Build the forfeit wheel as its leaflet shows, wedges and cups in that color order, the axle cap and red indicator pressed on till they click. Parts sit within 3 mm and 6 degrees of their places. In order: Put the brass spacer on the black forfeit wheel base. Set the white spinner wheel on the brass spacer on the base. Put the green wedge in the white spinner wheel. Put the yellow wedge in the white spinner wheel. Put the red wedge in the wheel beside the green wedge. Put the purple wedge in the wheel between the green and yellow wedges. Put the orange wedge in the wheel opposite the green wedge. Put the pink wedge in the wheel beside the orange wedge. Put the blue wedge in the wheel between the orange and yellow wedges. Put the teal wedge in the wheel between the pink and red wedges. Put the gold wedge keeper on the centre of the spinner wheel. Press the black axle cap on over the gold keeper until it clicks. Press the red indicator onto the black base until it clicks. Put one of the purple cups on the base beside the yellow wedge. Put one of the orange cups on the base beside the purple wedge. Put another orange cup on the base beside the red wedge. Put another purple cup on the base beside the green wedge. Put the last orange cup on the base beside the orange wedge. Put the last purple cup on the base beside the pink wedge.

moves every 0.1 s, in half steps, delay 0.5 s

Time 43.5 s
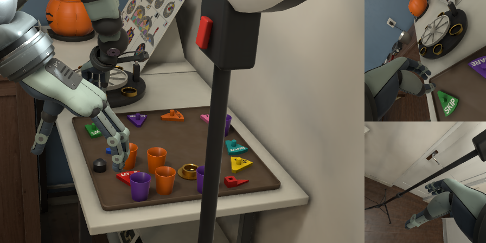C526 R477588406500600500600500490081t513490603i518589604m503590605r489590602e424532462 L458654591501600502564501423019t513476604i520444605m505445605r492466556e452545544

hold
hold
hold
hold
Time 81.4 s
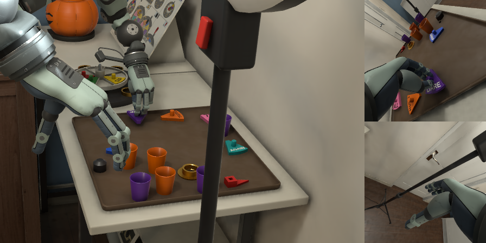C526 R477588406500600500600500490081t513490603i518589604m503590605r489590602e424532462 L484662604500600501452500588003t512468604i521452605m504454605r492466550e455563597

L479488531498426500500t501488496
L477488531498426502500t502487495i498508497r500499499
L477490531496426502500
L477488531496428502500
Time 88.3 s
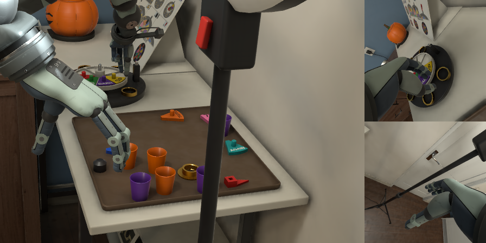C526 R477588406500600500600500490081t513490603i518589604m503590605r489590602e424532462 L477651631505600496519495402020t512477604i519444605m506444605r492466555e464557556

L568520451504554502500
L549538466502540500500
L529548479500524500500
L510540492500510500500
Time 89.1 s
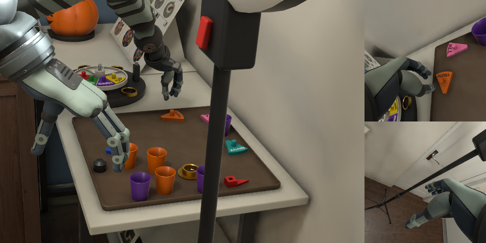C526 R477588406500600500600500490081t513490603i518589604m503590605r489590602e424532462 L506660610500600500444500417020t512477604i519444605m506444605r492466555e467565545

hold
L498502502
L498510502
L498516502
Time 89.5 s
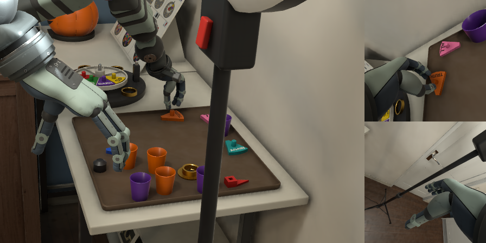C526 R477588406500600500600500490081t513490603i518589604m503590605r489590602e424531462 L506662610501600500444501417020t512477604i519444605m506444605r492466555e468567545

L498518502
L498518500t501496500i500503500m500504500
L498518500t501495500i500505500m500505500
L498512500m500505500
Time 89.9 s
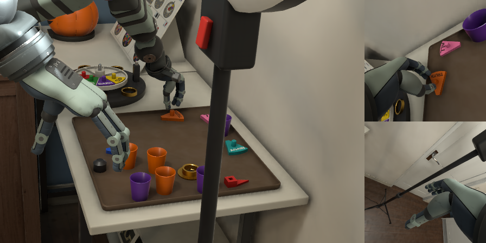C526 R477588406500600500600500490081t513490603i518589604m503590605r489590602e424531462 L506663611501600500444501417020t512477604i519444605m506444605r492466555e468568546

L498506502t500496500i500505500m500506500
Lt500496500i500505500
Lt500496500
L498498500t500496499i500502499m500502499
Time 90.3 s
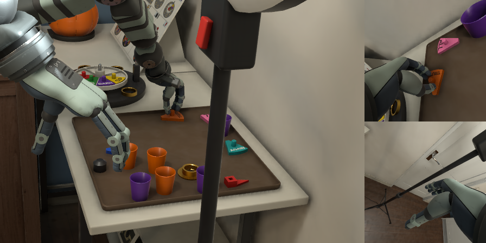C526 R477588406500600500600500490081t513490603i518589604m503590605r489590602e424531462 L506668611501600500444501417014t513474604i520448605m506448605r492466555e470571546

Lt501490496i499504497m499504497r500500498
Lt501487495i499506497m499506497
Lr500500497
Li499507498
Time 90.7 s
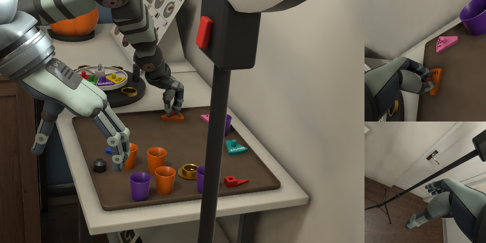C526 R477588406500600500600500490081t513490603i518589604m503590605r489590602e424531462 L506668611501600500444501417007t513471605i520451606m506452606r492466555e470571547

Lt501488496i498509497r500500498
Lr500500498
L498492500m500504498r500500498
L498480500
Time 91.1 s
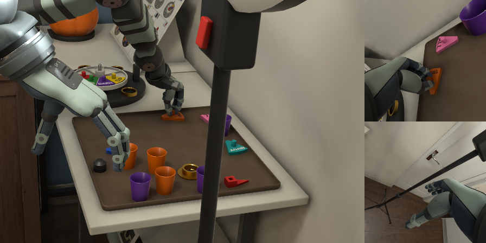C526 R477588406500600500600500490081t513490603i518589604m503590605r489590602e424532462 L506668611501600500444501417004t513469604i520451605m505454604r492466553e470571547

L492460506500498500500t501487495m500505498r500500498
L481440517500494500500
L467440535502486500500e484464505
L448456558504478498500r500499498e492480512
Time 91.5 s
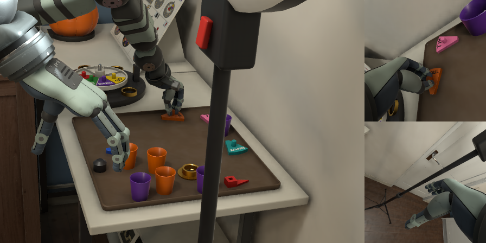C526 R477588406500600500600500490081t513490603i518589604m503590605r489590602e424531462 L506668611501600500444501417003t513469604i520451605m505454604r492466551e470571547

L435472571506472496500e499492524
L433480577508470496500
L433480577508470496500
L429482577506470496500i498510497m500504498r500499499
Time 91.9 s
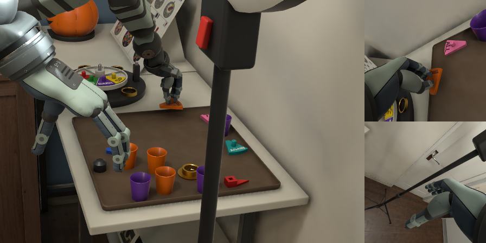C526 R477588406500600500600500490081t513490603i518589604m503590605r489590602e424531462 L503658615501600501448501414003t513468604i520451605m505454605r492466549e467564547

L431482575506470496500
L431482575506470496500
L431480575506470494500
L431480577506470494500
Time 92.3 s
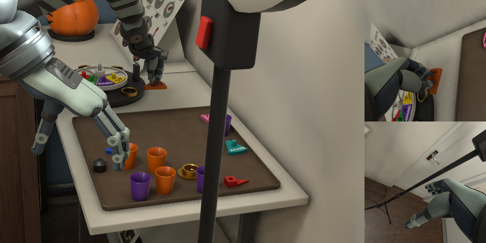C526 R477588406500600500600500490081t513490603i518589604m503590605r489590602e424532462 L489653631503600506468507406003t513468604i520451605m505454605r492465547e466562553

L431482577508470494500t500488496
L431486575508470492500
L439504564506474494500
L456534548504482496500e506538548
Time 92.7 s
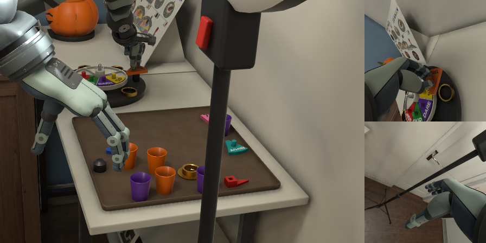C526 R477588406500600500600500490081t513490603i518589604m503590605r489590602e424532462 L475649648505599511489511401003t513468604i520451606m505454605r492464547e466560564

L473550527502490498500t501489496i499508496m500503498e513546537
L488544510500496498500t500490497i499508497m500503499e511538520
L496526500m500502499e508522508
L498510496t501489496m500503499
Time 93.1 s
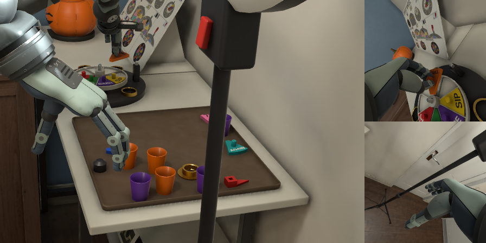C526 R477588406500600500600500490081t513490603i518589604m503590605r489590602e424532462 L460648665507598517513516402003t512469604i520452606m505454605r492464547e464561576

hold
L498498498t502490496
Lt502491497
L498502498500492500500t501492497i498507497
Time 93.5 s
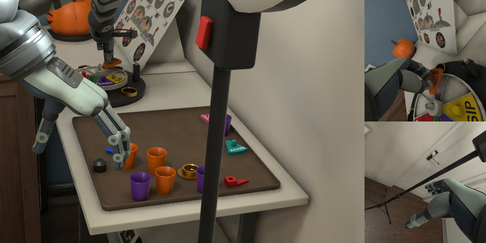C526 R477588406500600500600500490081t513490603i518589604m503590605r489590602e424532462 L458656668507598517516516403003t512469604i520452605m505454605r492464547e466569582

L498508498502478502500
L498512498502476502500t501491497
L498512496t502489496i498508497
L494508496498496500500t502487495
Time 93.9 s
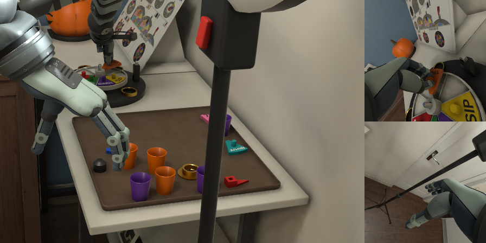C526 R477588406500600500600500490081t513490603i518589604m503590605r489590602e424532462 L458657667507598517516516403003t512469604i520452605m505454605r492464547e466569582

L494504494496500502500i498509497m500504498
L496502494492500504500t502486495
L498502496490500504500i498510496m500505498
L500504500486500505500
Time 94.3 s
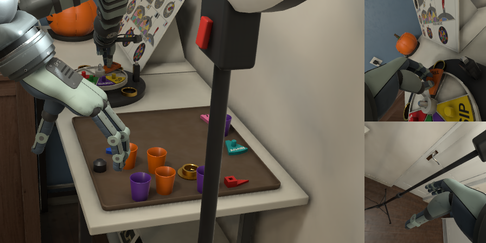C526 R477588406500600500600500490081t513490603i518589604m503590605r489590602e424532462 L458659667504598519528517405004t512469604i520452605m505454605r492464547e468572581

L500504504482500507500t503488496
L502504504486504505500
L502500502494508504500i498509497m500504498
L500498498498508502500t502489496m500503498
